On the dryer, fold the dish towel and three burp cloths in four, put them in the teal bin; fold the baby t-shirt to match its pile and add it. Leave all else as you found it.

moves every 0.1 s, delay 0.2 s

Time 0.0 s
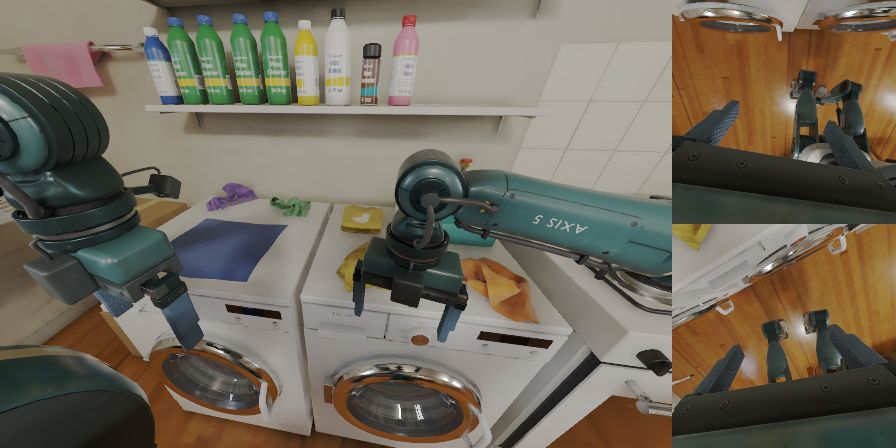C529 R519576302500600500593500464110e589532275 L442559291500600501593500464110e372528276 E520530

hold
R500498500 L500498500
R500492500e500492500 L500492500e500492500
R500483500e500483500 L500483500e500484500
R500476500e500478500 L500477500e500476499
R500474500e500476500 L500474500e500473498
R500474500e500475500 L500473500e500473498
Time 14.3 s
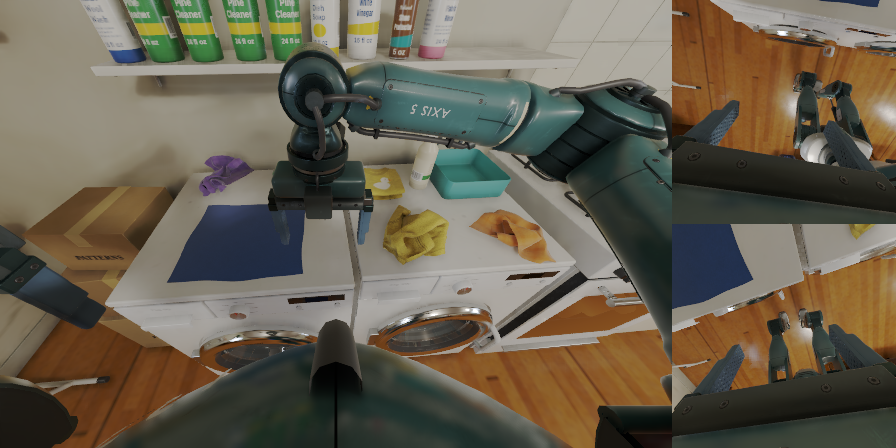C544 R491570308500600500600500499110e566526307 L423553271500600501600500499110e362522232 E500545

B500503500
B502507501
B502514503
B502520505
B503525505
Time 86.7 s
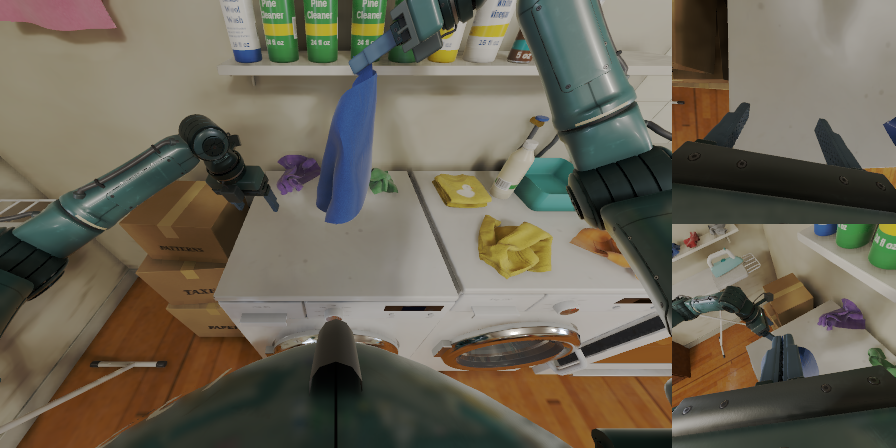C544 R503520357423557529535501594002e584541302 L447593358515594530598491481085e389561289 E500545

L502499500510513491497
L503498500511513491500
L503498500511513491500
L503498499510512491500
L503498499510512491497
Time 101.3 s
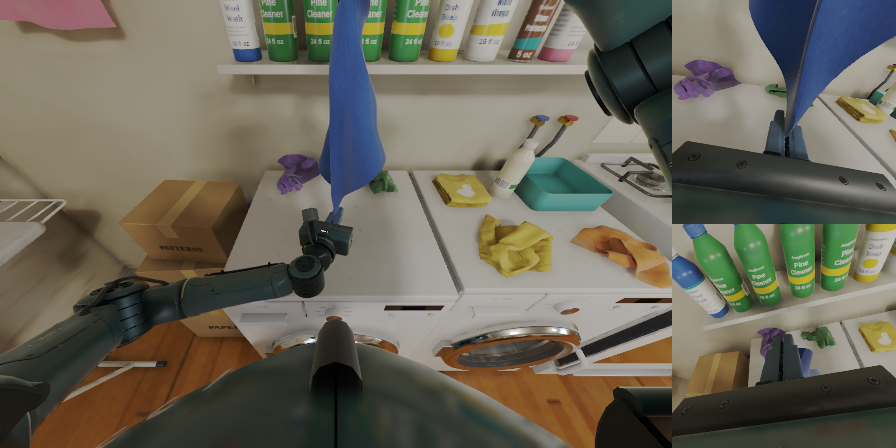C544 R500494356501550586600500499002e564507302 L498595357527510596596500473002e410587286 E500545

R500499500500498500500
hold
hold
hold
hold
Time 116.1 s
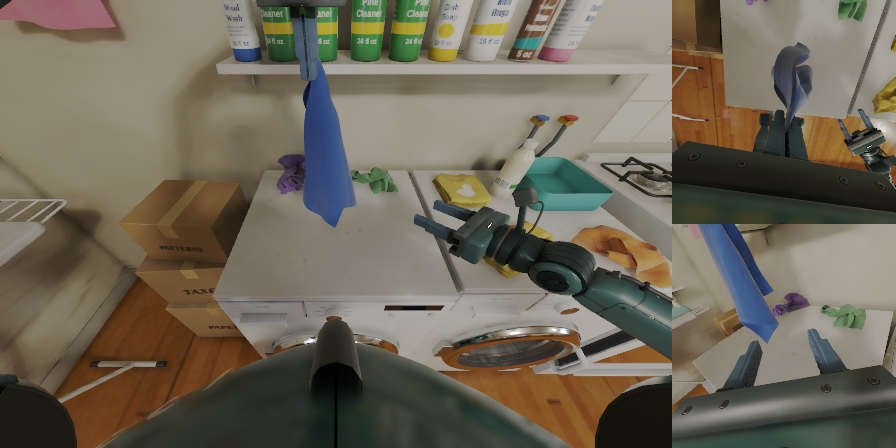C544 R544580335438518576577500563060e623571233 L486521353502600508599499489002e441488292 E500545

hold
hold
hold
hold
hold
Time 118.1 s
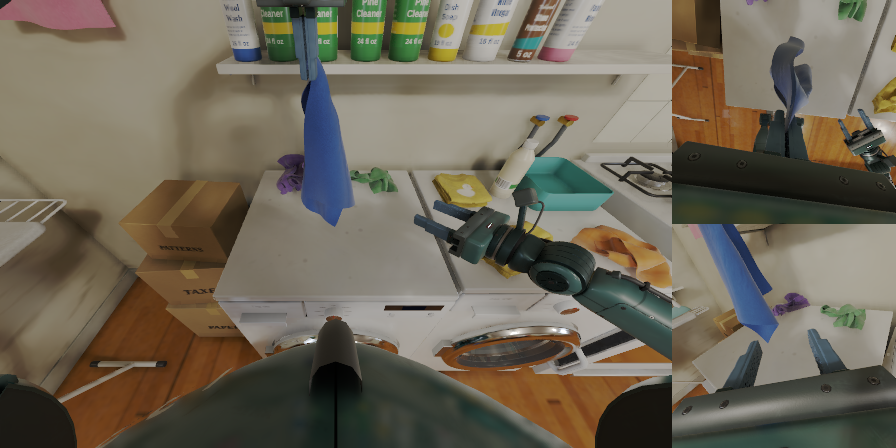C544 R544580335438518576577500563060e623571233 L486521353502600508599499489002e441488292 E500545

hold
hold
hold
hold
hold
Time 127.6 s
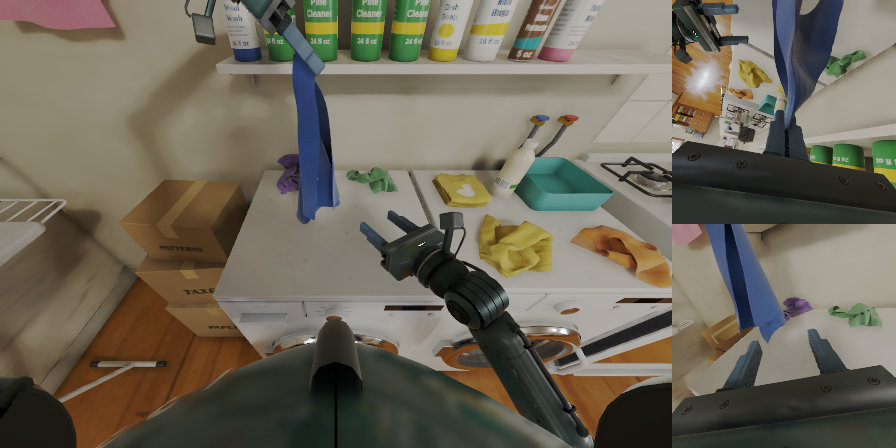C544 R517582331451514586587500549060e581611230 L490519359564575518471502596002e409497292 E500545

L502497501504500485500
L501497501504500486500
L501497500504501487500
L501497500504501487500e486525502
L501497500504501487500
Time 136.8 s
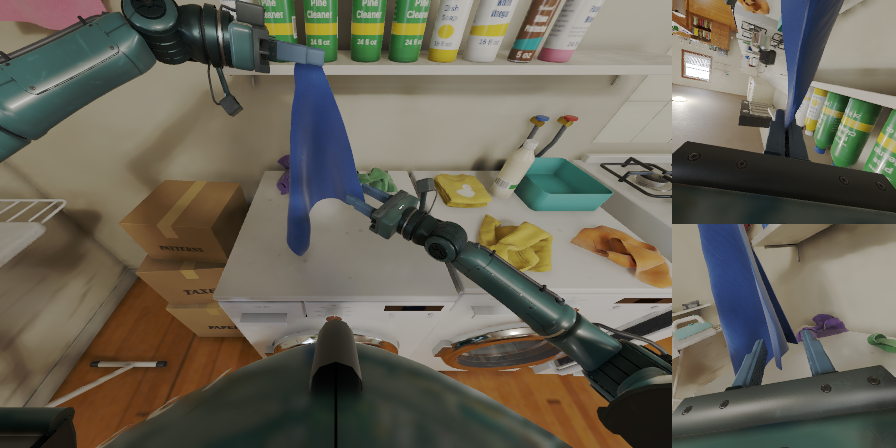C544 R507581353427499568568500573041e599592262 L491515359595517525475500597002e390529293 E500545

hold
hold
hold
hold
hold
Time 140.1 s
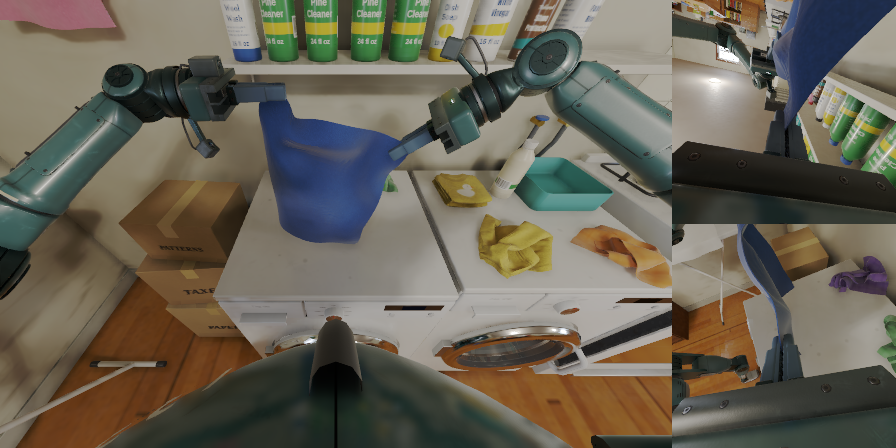C544 R522551343428568515519498598002e610542284 L475525347600500508492500600002e384557285 E500545

R505485490498494486500 L490508486500503497500e497515489
R505486491498495487500 L491508487500503498500e498514490
R506487491498495488500 L492507489500503498500e500515491
R505488492498496489500 L492507490501503498500e501515492
R504490494499496490500 L493506491501502498500e501512493
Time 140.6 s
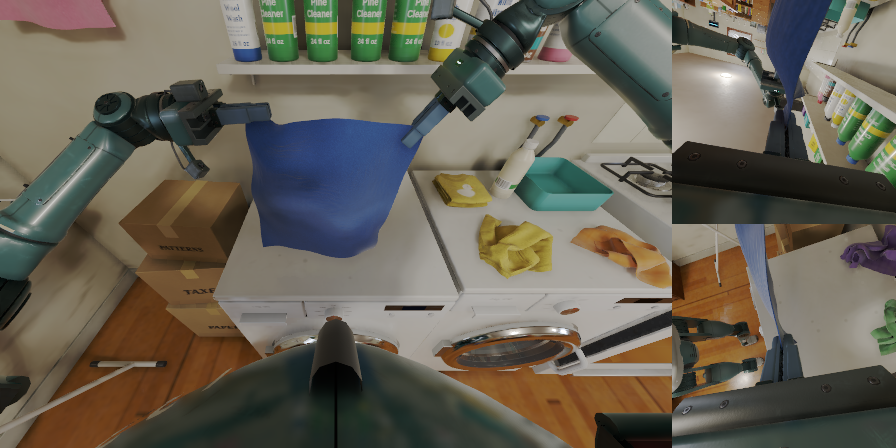C544 R526543338447585506508498600002e604531289 L470530340600494502498500600002e382566279 E500545

R504491495499497492500 L493505493500502499500e501510493
R505492496499498493500 L494504495e501508495
L496503497
R502499499500499498500
L498500501500500501500
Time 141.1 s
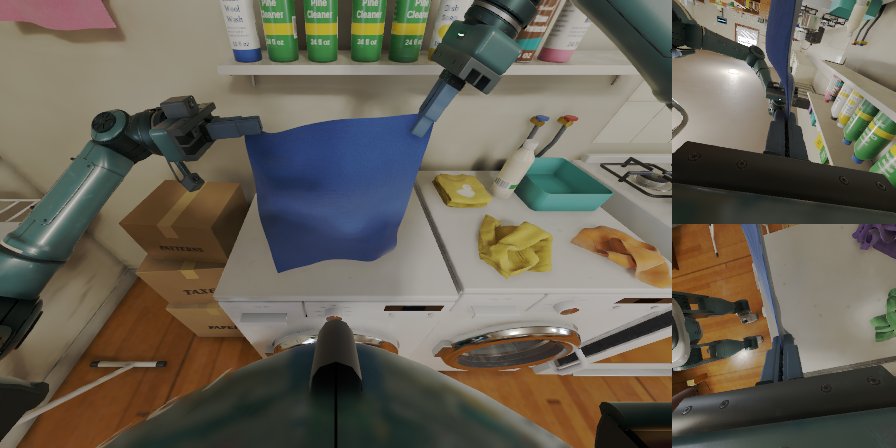C544 R528537335461592501502500600002e599524292 L466533335600491498502500600002e383572276 E500545

L498500501
hold
R503500501
R504500501 L496501501
R505500501 L495501501
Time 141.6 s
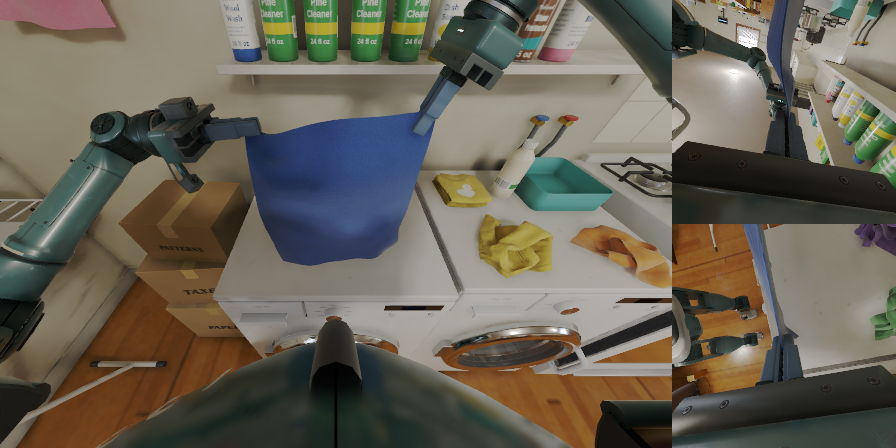C544 R528537334463593500501500600002e598523292 L466533335600490498502500600002e383573276 E500545

R505500500 L494500501
R505500500 L494500501
R506500500 L494500501
R500500500 L500500500500500500500
hold
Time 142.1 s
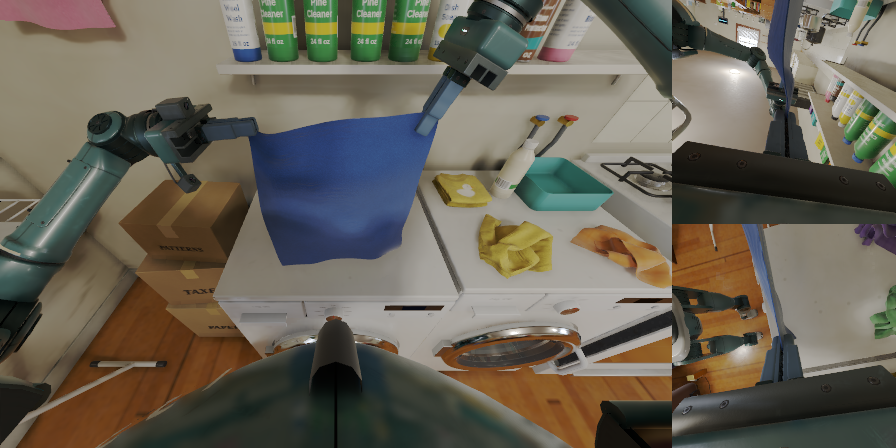C544 R529537334463593500501500600002e599524292 L465533335600491498502500600002e383573275 E500545

L499501501500500501500
hold
hold
hold
hold
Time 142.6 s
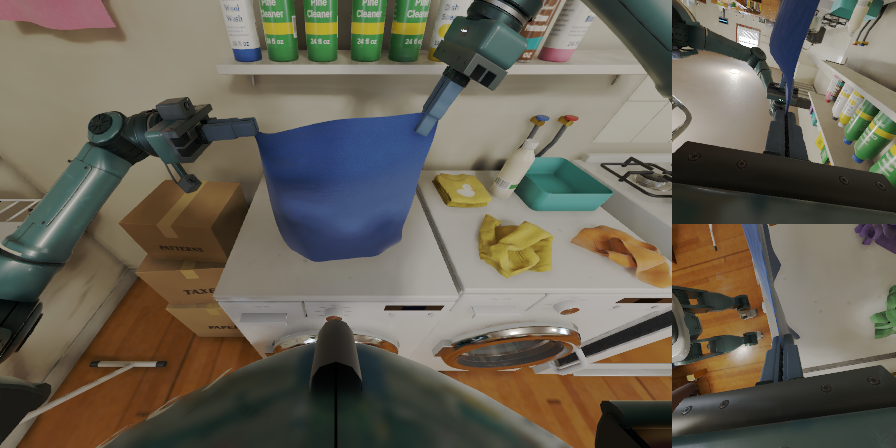C544 R529537334463593500501500600002e599524292 L465533335600491498502500600002e383573275 E500545

hold
hold
hold
hold
hold
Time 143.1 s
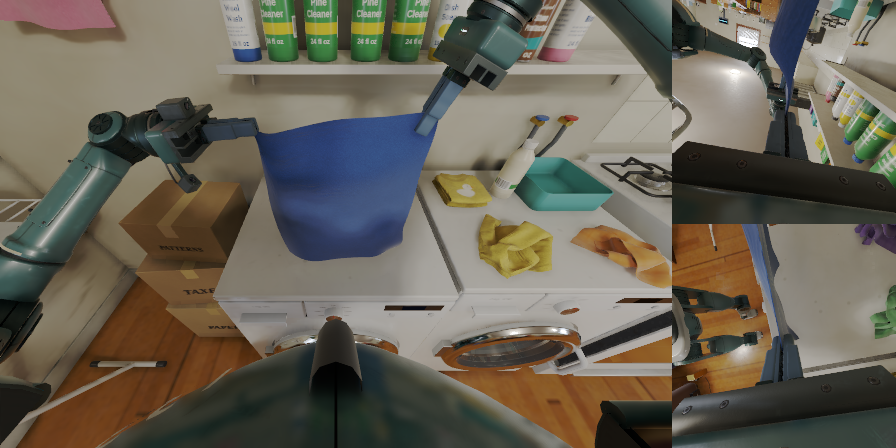C544 R529537334463593500501500600002e599524292 L465533335600491498502500600002e383573275 E500545

hold
hold
hold
hold
hold
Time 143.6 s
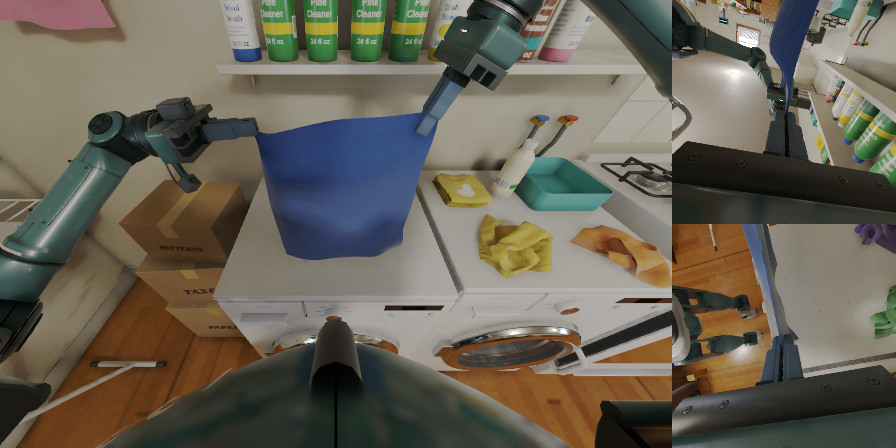C544 R529537334463593500501500600002e599524292 L465533335600491498502500600002e383573275 E500545

hold
hold
hold
hold
hold
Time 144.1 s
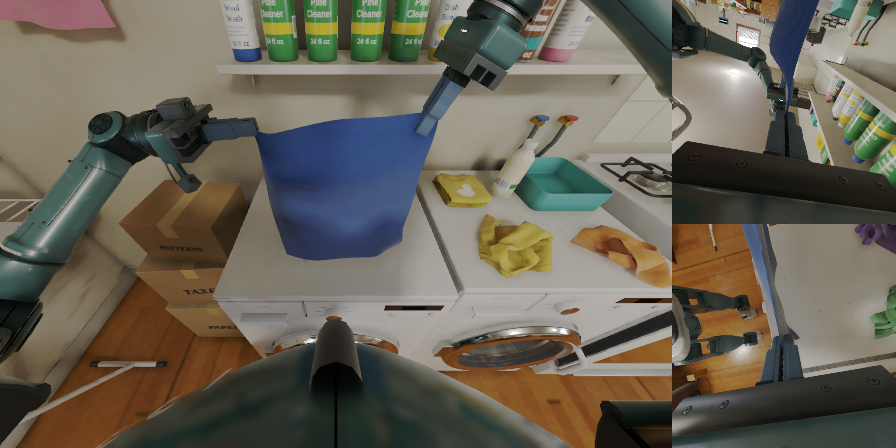C544 R529537334463593500501500600002e599524292 L465533335600491498502500600002e383573275 E500545

hold
hold
hold
hold
hold
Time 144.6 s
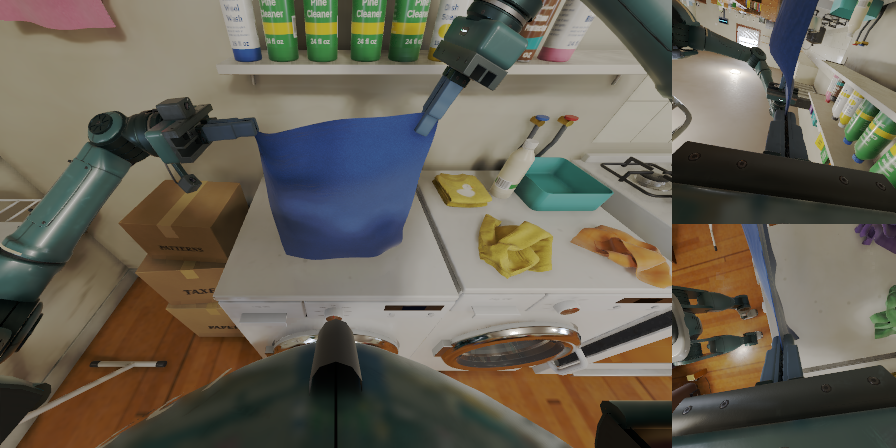C544 R529537334463593500501500600002e599524292 L465533335600491498502500600002e383573275 E500545

hold
R500500498 L500499497499499501500
R499501495 L502498494
R497502491500501501500 L503497491
R497502489 L503497490500499501500
R498502487500500501500 L502498487
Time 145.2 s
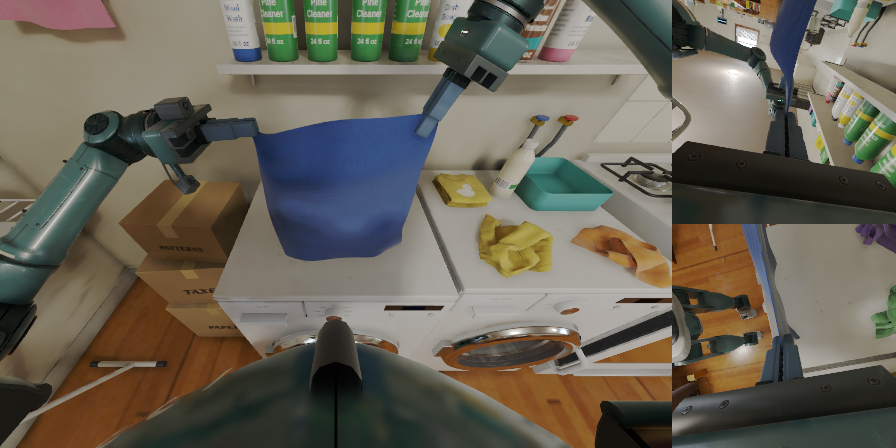C544 R528537333463593500501500600002e599524292 L466533333600491499501500600002e382572275 E500545

R499502484 L500500484
R500502481 L500502481
R500503480 L500502479
R500503478 L500502478e494505484
R500503477 L500502477e496509483
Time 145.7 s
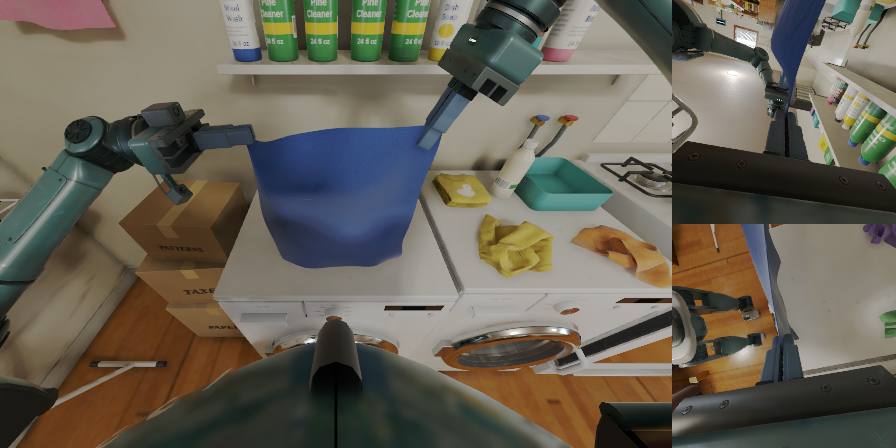C544 R528538325462593501502500600002e603525289 L466532325600492500500500600002e378572269 E500545

R500502476 L500503476e496507483
R500503475 L500503475e496507481
R500504474 L500504475e498509481
R500507476 L500506476e497508480
R500515481 L500514481
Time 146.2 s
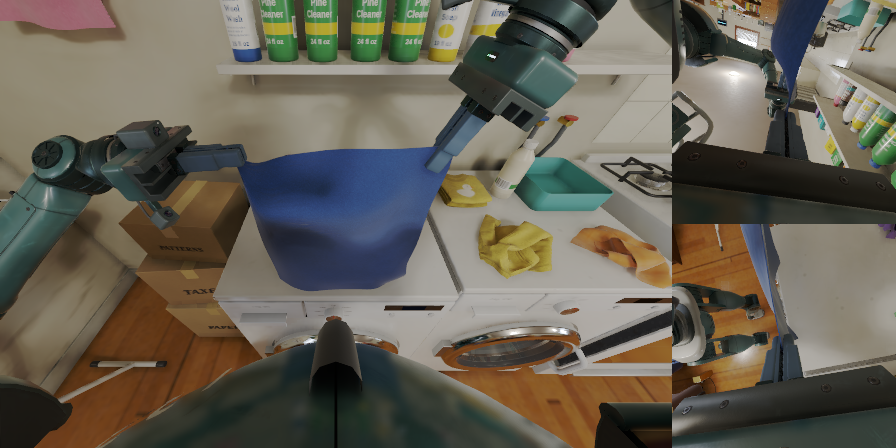C544 R527540312462592501502499600002e607526285 L466534313600492500500500600002e375575260 E500545

R500522487 L500522486
R500527490 L500527490
R500528492 L500528491
R500529495e506510493 L500528494
R500530499e506509493 L500529499
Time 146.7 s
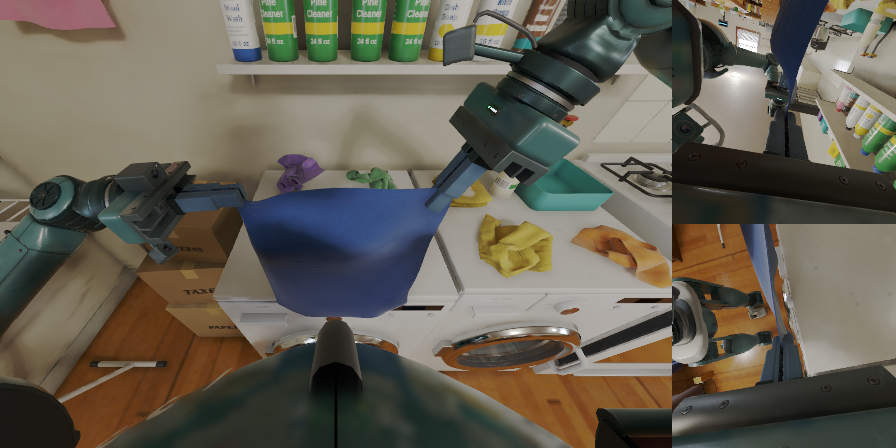C544 R527550304462592501502500600002e612530281 L466544304600492500501500600002e374580248 E500545

R500530503 L500531503
R500531505 L500531504
R500530506 L500530506
R500528508499500500500 L500528508499500500500
R500523515497500500500 L500524515497500500500
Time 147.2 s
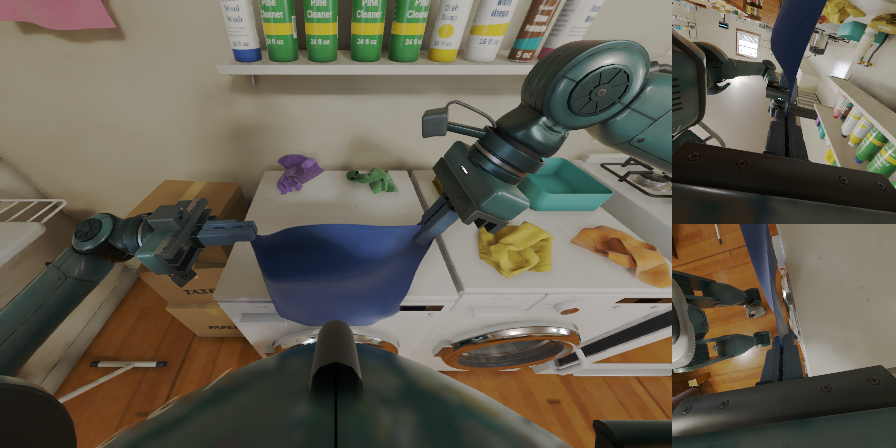C544 R527566304462592501501500600002e615537278 L466560304600492499501500600002e377586242 E500545

R500518522495500500500 L500519522494500500500
R500515525494500500500 L499516526494500500500
R500515525493500500500 L499516526494500500500
R500515525494500500500 L500515525494500501500
R500515525494500500500 L500515525493500501500
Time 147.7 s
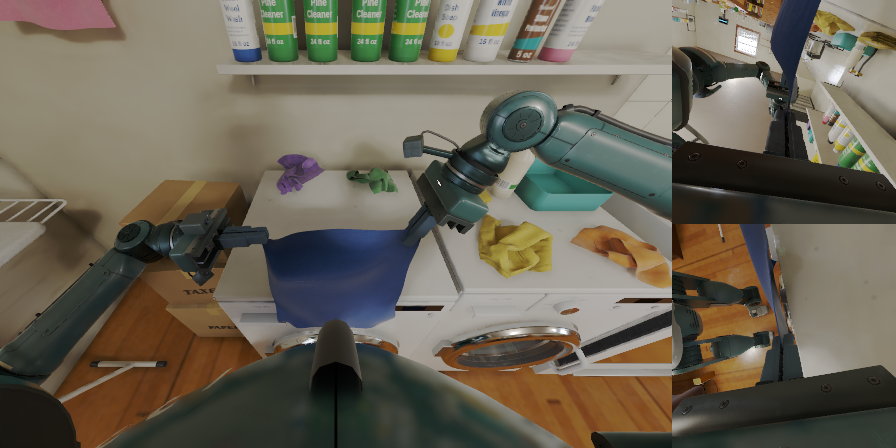C544 R527577313462592493501508600002e613542280 L466571314600492500501508600002e382590246 E500545

R500513524495500500500 L500514525494499500500
R500511524496500500500 L500512525495499500500
R500509525497500500500e486500513 L500510525496500500500
R500507526497500500500 L500508526
R500506526 L500507526498500500500
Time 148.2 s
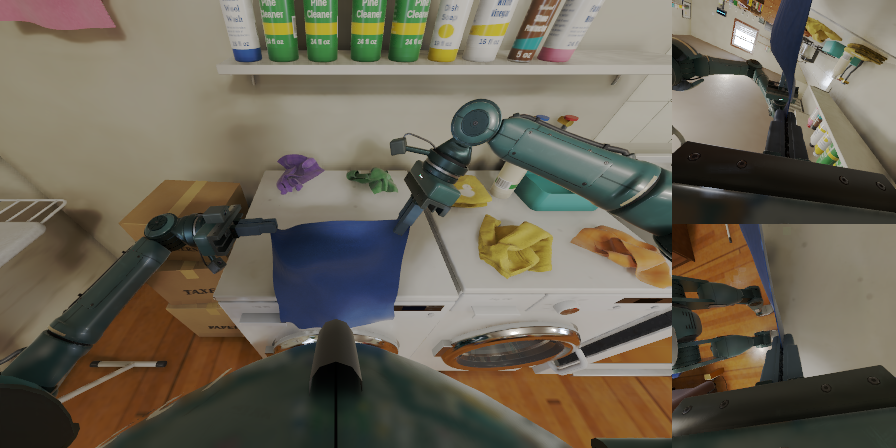C544 R527584326462591484501518598002e606546287 L466579328600492501501518598002e387593255 E500545

R500506524499501500500 L500506524498499501500
R500505523498501500500 L500505523498499501500
R500505522498500500500 L500505522498500500500
R500505521 L499506521498500500500
R500505520499500500500 L500505520498500500500
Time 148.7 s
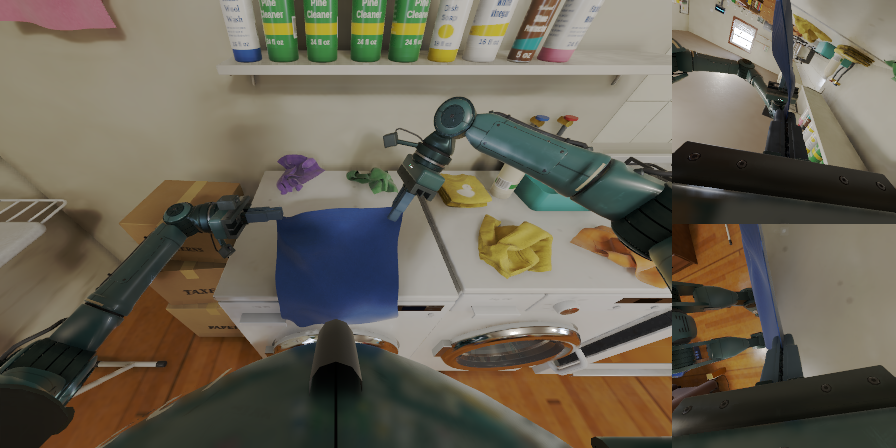C544 R527588339462590480502522597002e599547293 L466582341600492501501522598002e394593266 E500545

R500504519 L500505518
R500504517499500500500 L500504517498499501500
R500503515499500500500 L499504516
R500503514499500500500 L500503514
R500503512499500500500 L500504512499500500500
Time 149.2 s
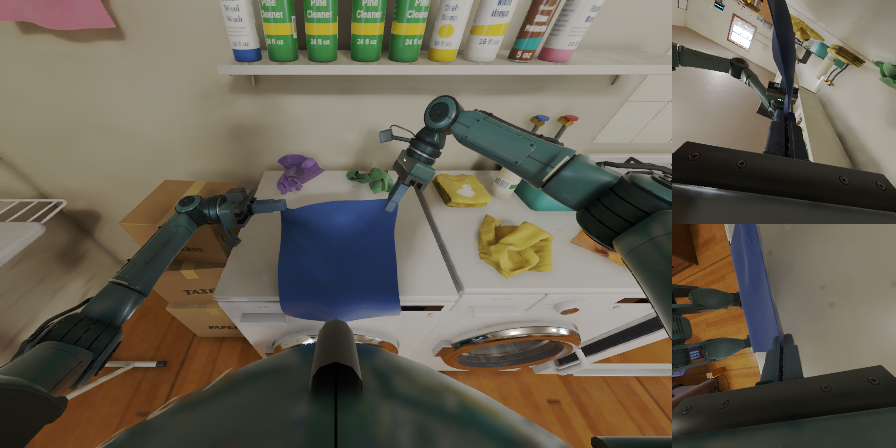C544 R528590349462590478501524597002e591548298 L466584350600492502500525597002e399591274 E500545

R500502509 L500503510
R500501505 L500501506
R500500502
hold
hold
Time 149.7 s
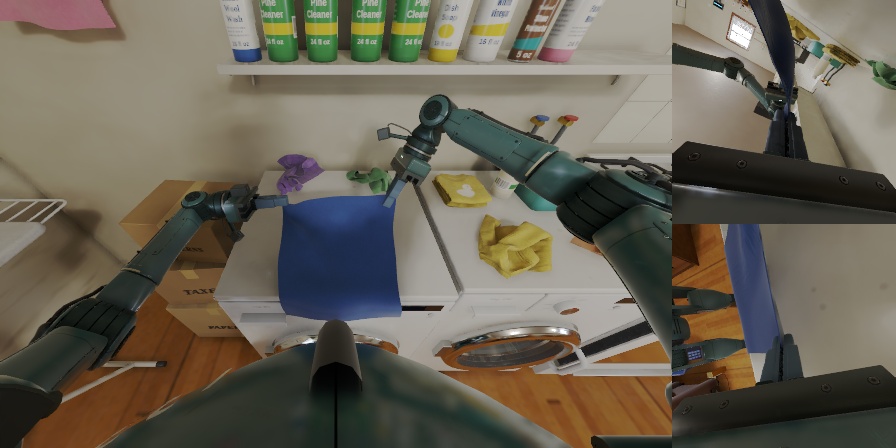C544 R528591354462589477501526597002e586548301 L466586355600492502500526597002e403589280 E500545

hold
hold
hold
hold
hold
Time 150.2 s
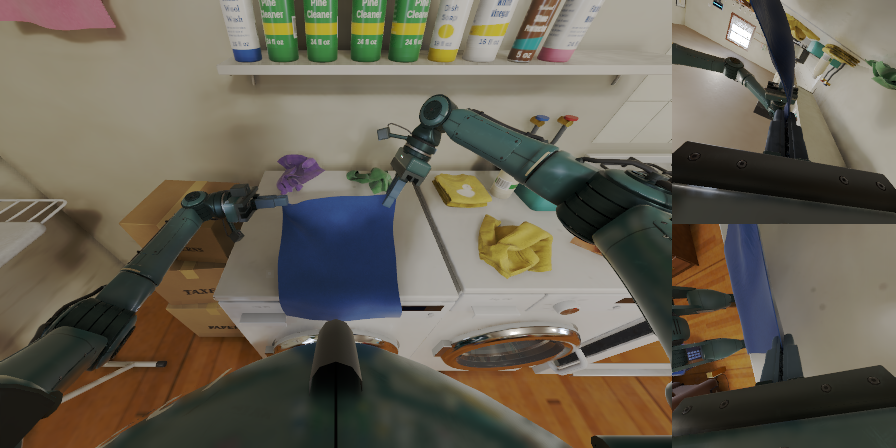C544 R528591354462589477501525597002e586547301 L466586355600492502500526597002e403589280 E500545

hold
hold
hold
hold
hold
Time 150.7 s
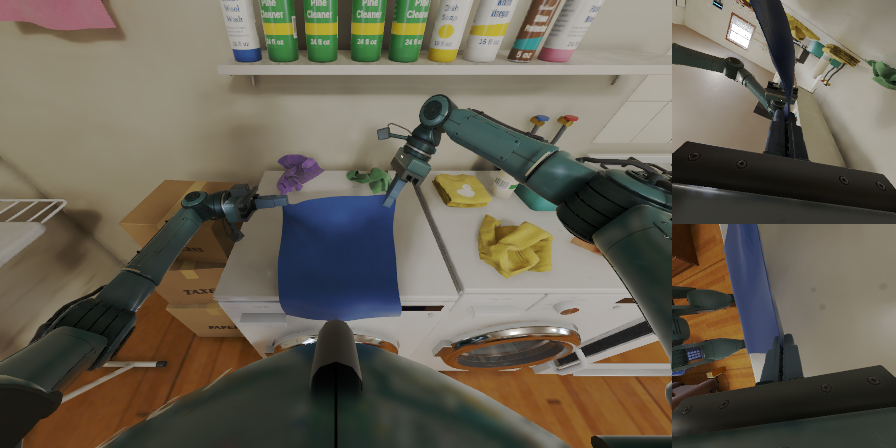C544 R528591354462589477501525597002e586547301 L466586355600492502500526597002e403589279 E500545

hold
hold
R500501505501500500500 L500501505501500500500
R500502510504501500500 L500503510504500500500
R500504515506501500500 L500504515506501500500
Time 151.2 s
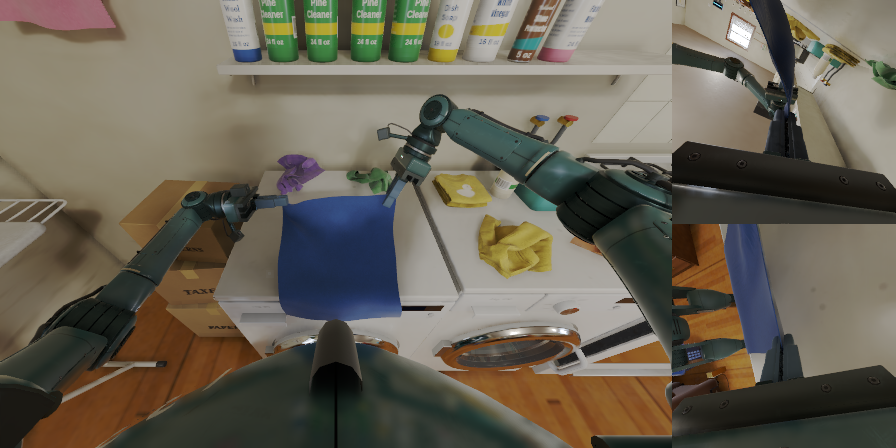C544 R528591354462589477501525597002e586547301 L466586355600492502500526597002e403589280 E500545

R501504518508500500500e497497502 L500504518508500500500
R500505521509500500500e495497503 L501504520509500500500
R500504522509500499500e494498502 L501505521509500500500
R500504521509500500500e494500503 L501504520508500500500
R501504519508500500500e496501501 L500505519508500500500
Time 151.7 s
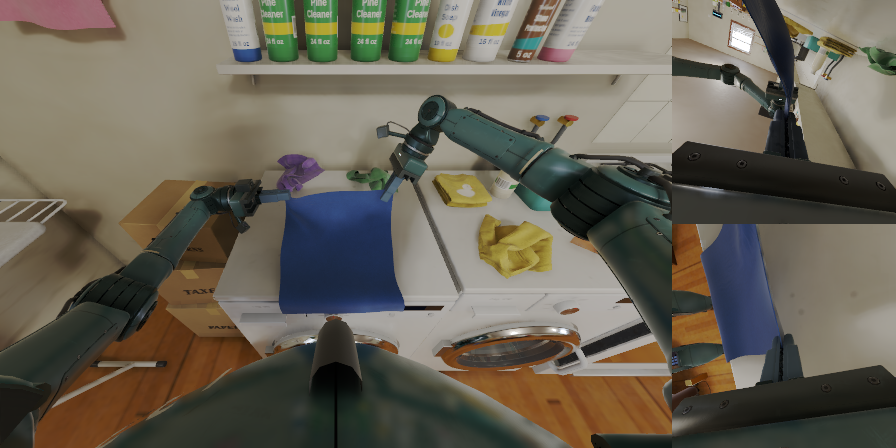C544 R528593363462592489502513599002e584547302 L466588364600491500501513599002e410585288 E500545

R500504516507501500500e497500501 L500504517507500500500
R500503513506501500500 L500502512505500500500
R500501507 L500500505503500501500e520472520
Le510487509
L501501499500500500500
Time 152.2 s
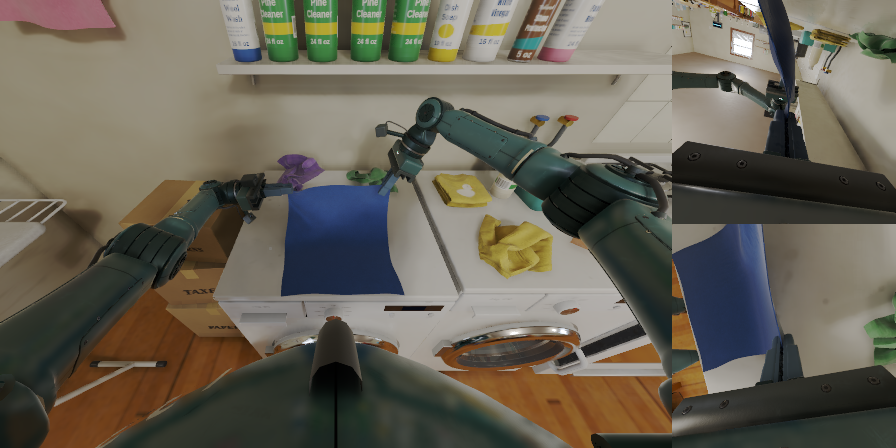C544 R528595371462593500502501600002e581547303 L467589372600491499501502600002e423571302 E500545

R500500500
hold
hold
L499500500
hold
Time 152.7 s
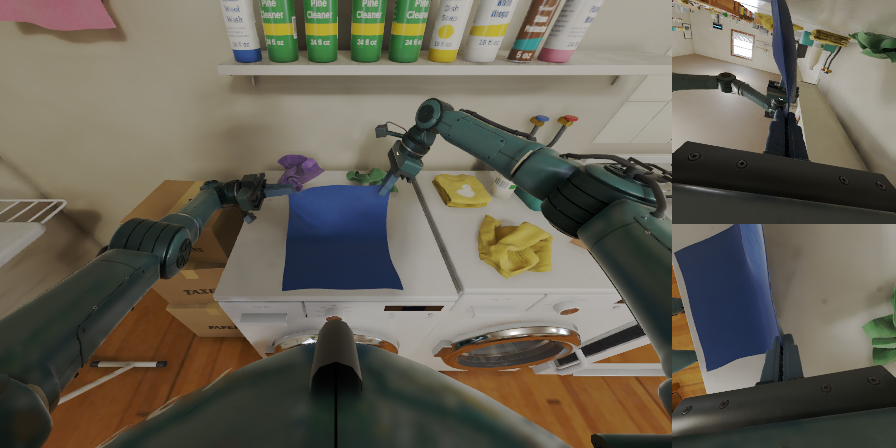C544 R528596371462593500502500600002e581547303 L467590372600491498502501600002e425568303 E500545

hold
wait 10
R500500498502500500500 L500500499502500501500e496511494
R500500497503500500500 L500500497505499501500
R500499496503500500500 L500500495506499502500
R501499495503500500500 L500499494506498502500
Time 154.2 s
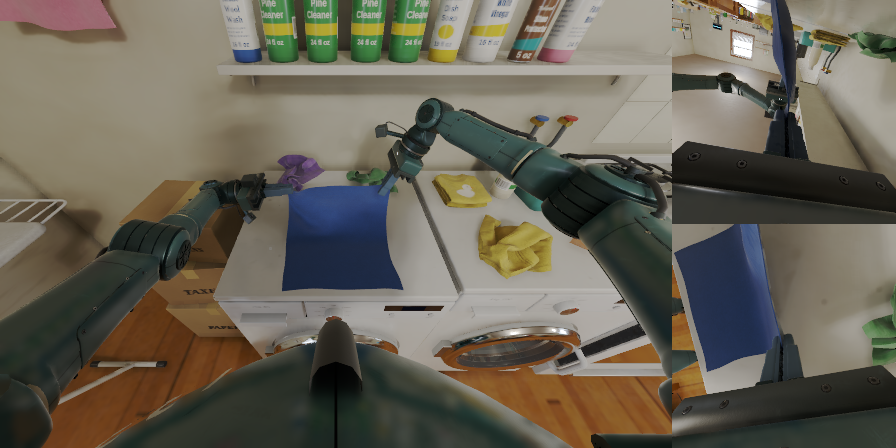C544 R528596371462593501502500600002e582547303 L467590372600492498502500600002e424570302 E500545

R501499494504500500500 L501499494507498502500
R501499493505500500500 L501499493508498502500
R501498493505499500500 L501498492509498502500
R501499493505499500500 L500499491510498503500
R500499492505500500500 L500499491511498503500
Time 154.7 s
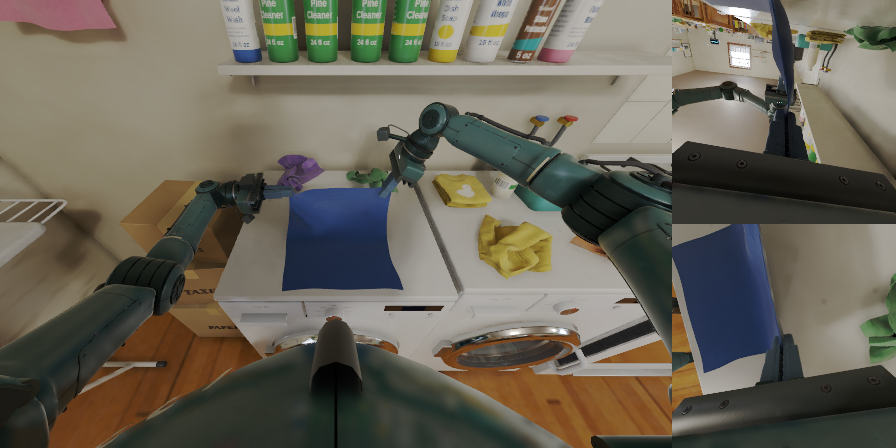C544 R528595368462592508502493600002e588548300 L467589369600496501499487599002e420582294 E500545

R500498491506500499500 L500498491511498503500
R501498491507500499500 L500498491511497504500
R501498491507500500500 L500499490512497504500
R501498490507500500500 L500499490513497504500
R502498490507500500500 L500498490513497504500
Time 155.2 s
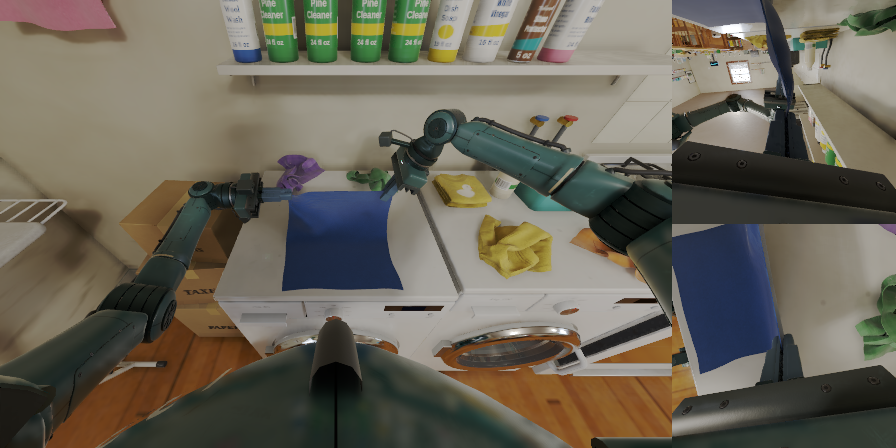C544 R528594364463591517501482598002e595548296 L467589364600501505496468595002e416590286 E500545

R502498490507500500500 L499498489513497504500
R502498489507500500500 L499499488513497505500
R501500487508500500500 L500502487513498506500e488507484
R501503486508500499500 L500504485513499507500e488506484
R502505487508500499500 L499506484514499508500
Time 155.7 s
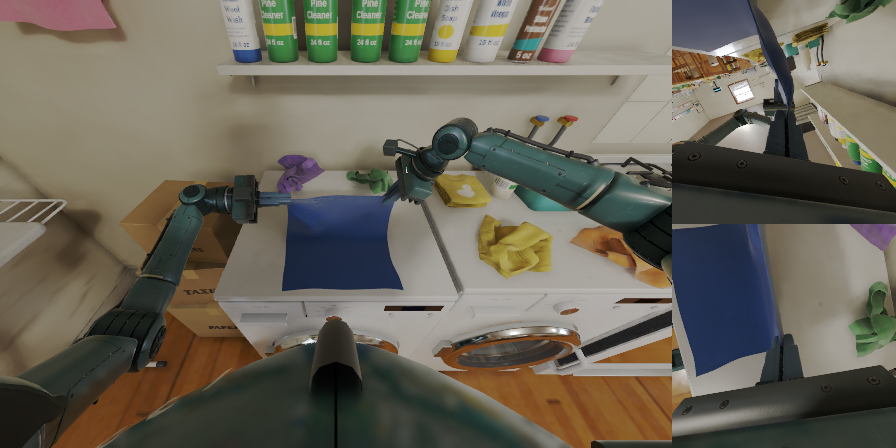C544 R529593359463588529501469595002e603549290 L468588358599507511495447584002e412596278 E500545

R502505487508500500500 L499506484514499509500
R502506486508500500500 L499506484513499509500
R503505485508501499500 L499506483513499509500
R503505485508501499500 L498507483514499509500
R503505486509500499500 L498507484514499509500
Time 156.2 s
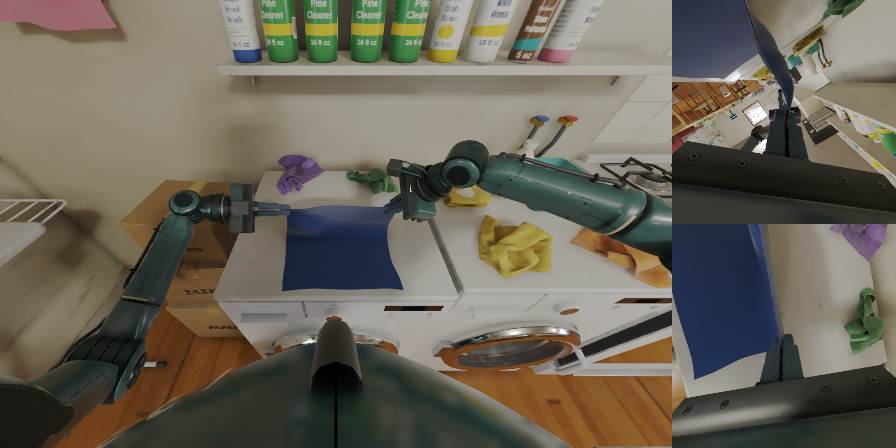C544 R529595352462583540501457590002e609551283 L468590351598516515501429570002e407599269 E500545

R503506486509500499500 L498506485514499509500
R503506486508501499500 L498506484513499509500
R503508486508501500500 L498509484512500510500
R503510487508501500500 L498512485511500511500
R503513487508501499500e507506488 L499514486509501512500
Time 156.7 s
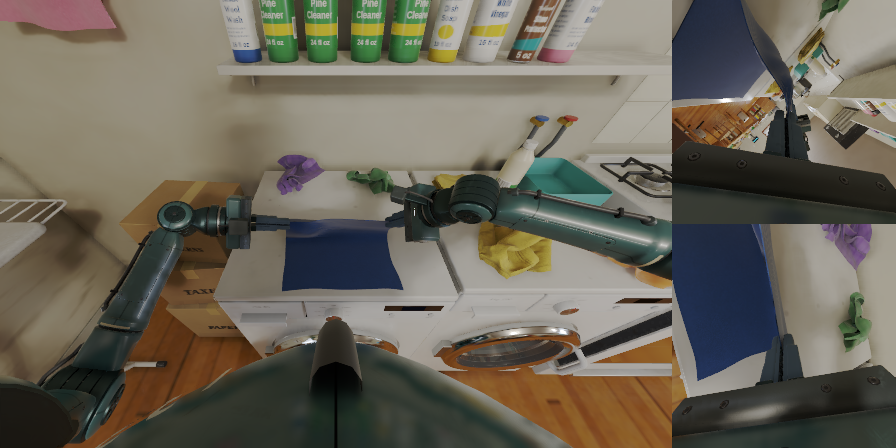C544 R529598344463575554500442581002e614553276 L468593341594527521514414548002e402602259 E500545

R503514487508501499500 L498515486508501513500
R503515487508501499500 L498516486508501513500
R503515488508501499500 L498516486507501512500
R503514489508501499500 L498515487507501512500
R503513489507501499500 L497515487507501512500
